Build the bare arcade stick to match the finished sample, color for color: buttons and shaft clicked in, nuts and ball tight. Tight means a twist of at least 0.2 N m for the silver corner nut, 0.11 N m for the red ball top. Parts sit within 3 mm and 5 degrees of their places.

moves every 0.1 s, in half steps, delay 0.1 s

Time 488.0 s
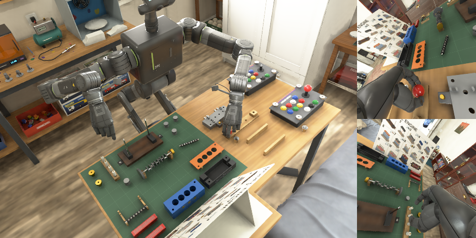C545 R415685421500600500537500407019t514523624i515571626m506543574r490541566l478539560e341667477 L535725451500600500536500593028t515475624i524432625m506432625r490460563l479461556e566681548

L503476509500494500500r500500497l500500498
L509468518500482500500
L519464537500472500500r500499497l500499498
L533464558500468500500
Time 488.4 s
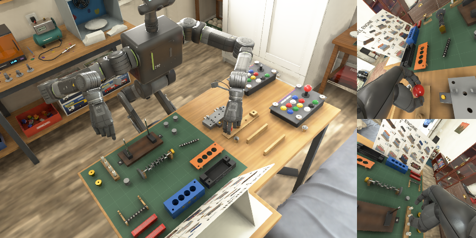C545 R415685421500600500537500407019t514523624i515571626m506543574r490541566l478539560e341667477 L536721452500600500531500595028t515475624i524432625m506432625r490460559l479460553e567679549

L542468574500468500500
L545472580500468500500m500507498r499499499l500499499
L546476583502468501500e530482578
L546478583502468501500e526482577
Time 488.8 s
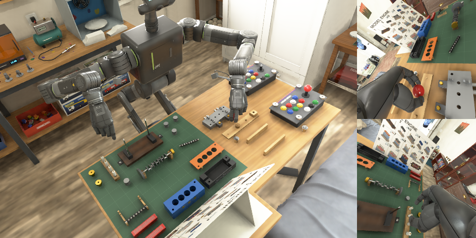C545 R415685421500600500537500407019t514523624i515571626m506543574r490541566l478539560e341667477 L543714465501600499508500600028t515475624i524432625m506432625r490459557l478459552e574675563

L544480582500470500500r500498499e520484578
L546482583500470500500
L546482583502470501500
L547486584502468501500
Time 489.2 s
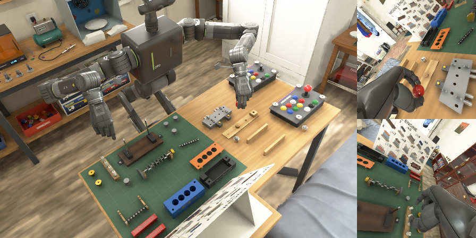C545 R415685421500600500537500407019t514523624i515571626m506543574r490541566l478539560e341668477 L553711482500600499486501599028t515475624i524432625m506432625r490457556l478458551e578672580

L548486583502468501500
L547488584501470498500
L546488583501470498500
L547488584502468501500
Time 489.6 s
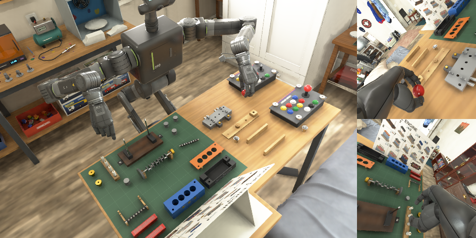C545 R415685421500600500537500407019t514523624i515571626m506543574r490541566l478539560e341668477 L562708498500600500465500593028t515475624i524432625m506432625r490457556l478459551e579671596

L548488583502468501500
L547488584500468500500
L546490583500470500500
L547492584502468501500
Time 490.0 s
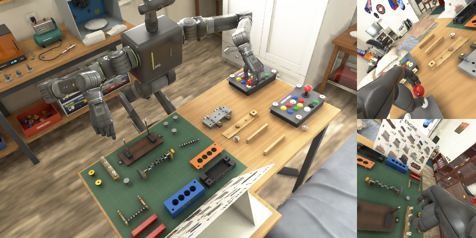C545 R415685421500600500537500407019t514523624i515571626m506543574r490541566l478539560e341668477 L572706515500600500445500583028t515475624i524432625m506432625r490457556l478459551e576669612

L548492583502468501500
L548494583500468500500
L547494581501470498500
L547494581501470498500
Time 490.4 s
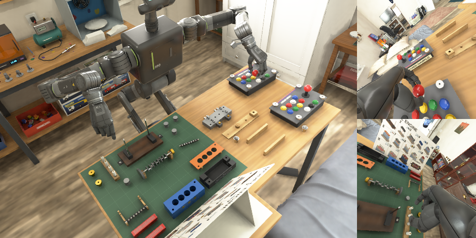C545 R415685422500600500537500407019t514523624i515571626m506543574r490541566l478539560e341668477 L582705532500600500427500569028t515475624i524432625m506432625r490457556l478459551e571668628

L545496580502468501500
L543498576502468501500
L537500563500470500500t502486497
L528500548500468500500
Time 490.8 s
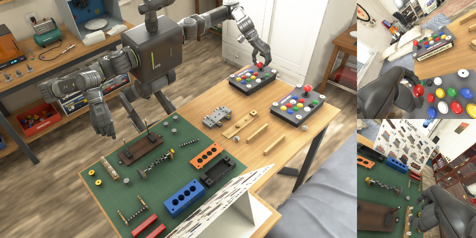C545 R415685422500600500537500407019t514523624i515571626m506543574r490541566l478539560e341668477 L591704549500600500414500551028t515475624i524432625m506432625r490457556l478459551e563665640

L517502528500474500500
hold
L502500501
hold
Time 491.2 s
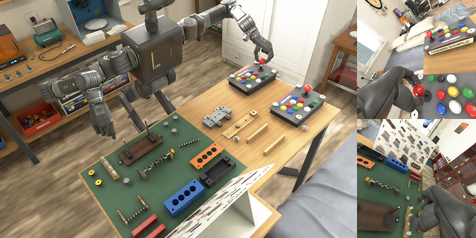C545 R415685422500600500537500407019t514523624i515571626m506543574r490541566l478539560e341668477 L595704555500600500407500536028t516475624i524432625m506432625r490457556l478459551e561665643

hold
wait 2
L501500496
hold
hold
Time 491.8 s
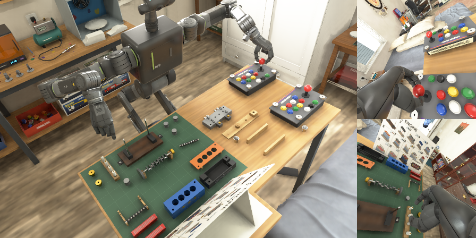C545 R415685422500600500537500407019t514523624i515571626m506543574r490541566l478539560e341668477 L595704555500600500407500536028t516475624i524432625m506432625r490457556l478459551e561665643

hold
L503500507
L502502511
L502506511
L501508506
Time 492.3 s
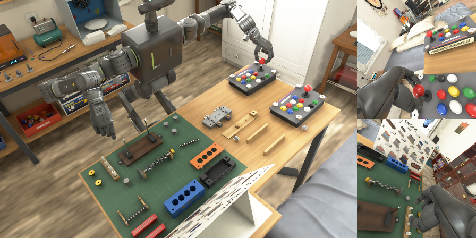C545 R415685422500600500537500407019t514523624i515571626m506543574r490541566l478539560e341668477 L595705556500600500407500536028t516475624i524432625m506432625r490457556l478459551e560665643

L501510503
L500508500
L500506500
L500504500
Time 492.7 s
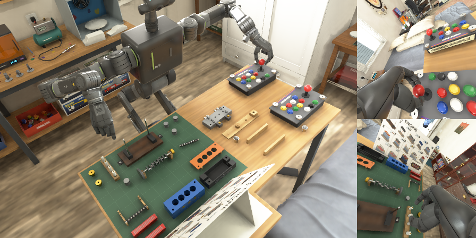C545 R415685422500600500537500407019t514523624i515571626m506543574r490541566l478539560e341668477 L595707557500600500407500536028t516475624i524432625m506432625r490457556l478459551e560664644

L500504500
hold
hold
L500500500502540501500e484504521
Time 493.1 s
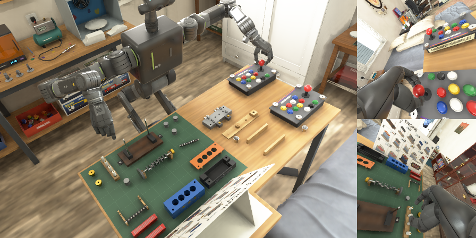C545 R415685422500600500537500407019t514523624i515571626m506543574r490541566l478539560e341668477 L595707557500600500407500536028t516475624i524432625m506432625r490457556l478459551e560664644

L500500500502580501500
L500500500500598500500
L502500501498596499500
L502500501498592499500
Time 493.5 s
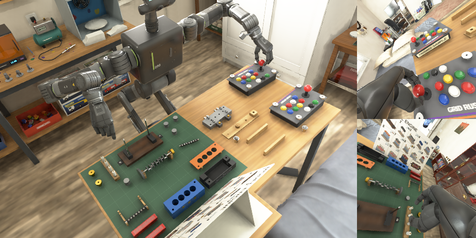C545 R415685422500600500537500407019t514523624i515571626m506543574r490541566l478539560e341668477 L595707557500600501431499572027t516475624i524432625m506432625r490457556l478459551e555664649

L502500501498592499500
L500500500500596500500
L502500501500604500500
L502500501500610500500
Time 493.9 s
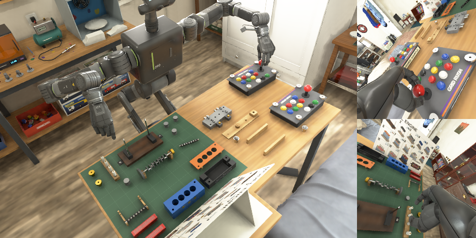C545 R415685422500600500537500407019t514523624i515571626m506543574r490541566l478539560e341668477 L595707557501600500489500599027t516475624i524432625m506432625r490457556l478459551e556664648

L500500500502612501500
L500500500502614501500
L500500500502616501500e556506408
L500500500502614501500
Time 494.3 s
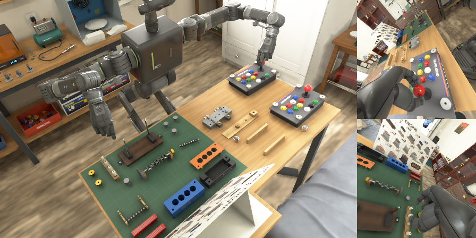C545 R415685422500600500537500407019t514523624i515571626m506543574r490541566l478539560e341668477 L595707557501600500562500578027t516475624i524432625m506432625r490457556l478459551e567667634

L500500500502614501500
L500500500500612500500t500486497i499509498e533496414
L500500500500592500500e519472438
L500500500501568498500e512454457
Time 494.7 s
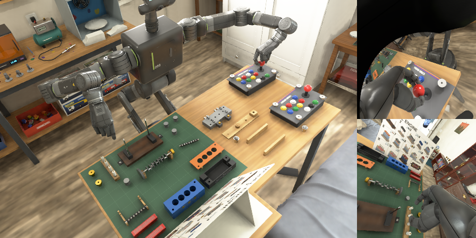C545 R415685422500600500537500407019t514523624i515571626m506543574r490541566l478539560e341668477 L595708557500600499600500510027t516475624i524432625m506432625r490457556l478459551e576667616

L502500501501554498500e504444469
L501500503501550498500e503444471
L502500501500562500500e501442467
Re501496503 L502500501500586500500e498438460
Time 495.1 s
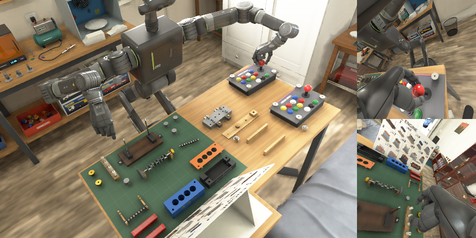C545 R415685421500600500537500407019t514523624i515571626m506543574r490541566l478539560e341668477 L595707557500600499594500467027t516475624i524432625m506432625r490457556l478459551e577657609

L502500501500584500500e495450468
L502500501501550498500
hold
L502500501500502500500
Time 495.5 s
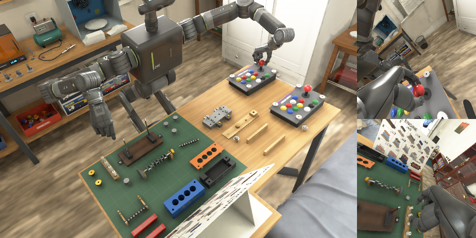C545 R415685421500600500537500407019t514523624i515571626m506543574r490541566l478539560e341668477 L595707557500600500567500426027t515475625i524432625m506432625r490457556l478459551e576648602

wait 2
Lt501488497i499506498m500506498
Lt500496499i500502499m500502499
Lt500501500i500499500m500499500
Lt500501500i500499500m500499500
Lt500502500i500498500m500498500
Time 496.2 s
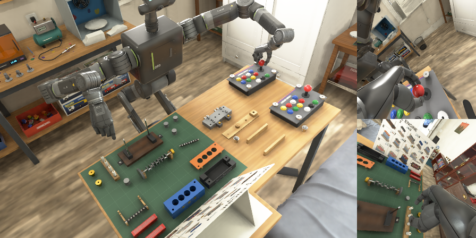C545 R415685421500600500537500407019t514523624i515571626m506543574r490541566l478539560e341668477 L595708557500600500566500425030t514476625i524431625m506431625r490457556l478459551e576648602

Lt500502500i500498500m500498500
Lt500504500i500496500m500496500r500501501l500500501
Lm500496500r500502503
Lt501502500m500498500r500503504l501502505
Lr500501506l500501503
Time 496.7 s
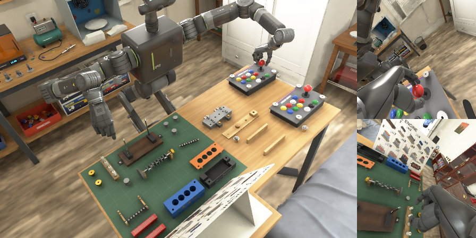C545 R415685421500600500537500407019t514523624i515571626m506543574r490541566l478539560e341668477 L595708557500600500567500425038t514480624i524427625m506427625r490458557l478459552e576648602

Ll501502504
Lr500500502l501502503
L499498502500494500500r500500502l501501503
L499498502500460500500r500500502
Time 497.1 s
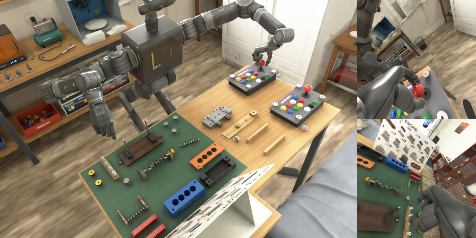C545 R415685421500600500537500407019t514523624i515571626m506543574r490541566l478539560e341668477 L595708557500600500567500425039t515481624i524427625m506426625r490459563l479461557e576648602

L500500500500416500500r500500502e497506522
L502500501500390500500r500500502l500500501
L501498503500384500500
L498498503499384502500
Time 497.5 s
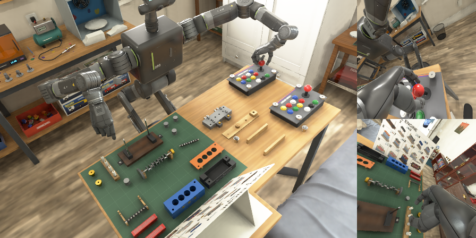C545 R415685421500600500537500407019t514523624i515571626m506543574r490541566l478539560e341668477 L595708557500600500594500465039t515481624i524427625m506426625r490460565l479461559e576649606

L499498502497384501500
L499498502498386499500
L499498502498382499500
L500498500498384499500
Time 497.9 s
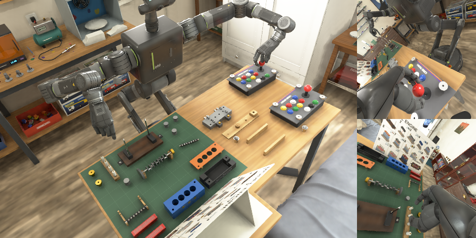C545 R415685422500600500537500407019t514523624i515571626m506543574r490541566l478539560e341668477 L595708557500600500590499544039t515481624i524427625m506426625r490460566l479461559e572656624

L500498500498386499500
L498498499497386501500
L498496499497388501500
L498498499498392499500
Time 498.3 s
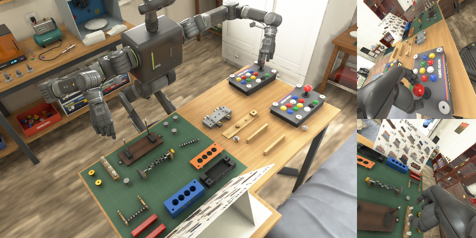C545 R415685422500600500537500407019t514523624i515571626m506543574r490541566l478539560e341668477 L595708557501600501530499595039t515481624i524427625m506426625r490460566l479461559e562668641

L498498499500396500500
L499498497500398500500e479516520
L499498497500398500500
L501498498500398500500
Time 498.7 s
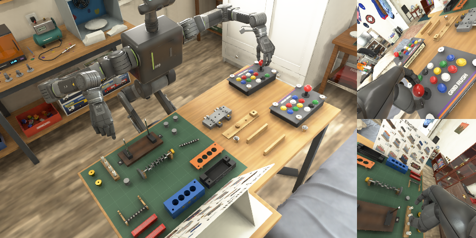C545 R415685422500600500537500407019t514523624i515571626m506543574r490541566l478539560e341668477 L595708557500600501458499591039t515481624i524427625m506426625r490460566l479461559e555674649

L501498498500398500500
L501500498500394500500
L502500497500390500500
L502500497502386501500e563444412
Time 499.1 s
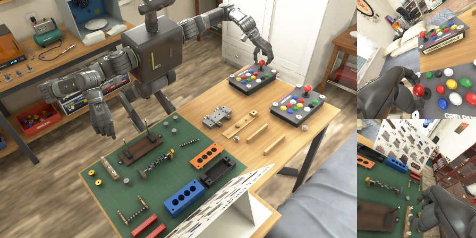C545 R415685422500600500537500407019t514523624i515571626m506543574r490541566l478539560e341668477 L595708557500600500408500540039t515481624i524427625m506426625r490460566l479461559e559670645

Re501494503 L501500498503384499500e562436400
Re501496503 L500500500503390499500e550436399
L502498501503428499500
hold
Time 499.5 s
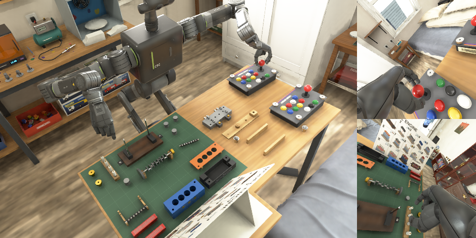C545 R415685422500600500537500407019t514523624i515571626m506543574r490541566l478539560e341667477 L595708557500600499407500463039t515481624i524427625m506426625r490460566l479461559e571658627

hold
hold
L499500502502500501500
L500500500t500495500i500505500m500505500
